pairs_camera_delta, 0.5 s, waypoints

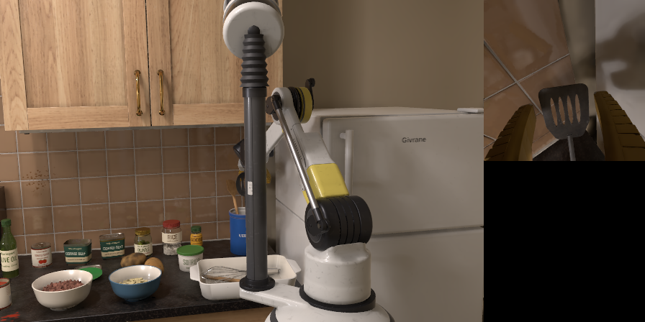R 55 74 1964, 15 45 88, 97 8 -21, 86. Camera 625, -2 -99 -15

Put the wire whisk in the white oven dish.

position x=+0 y=+4 z=+1 rotation rx=-1.5 ry=+7.7 rz=-1.2 grip=-1
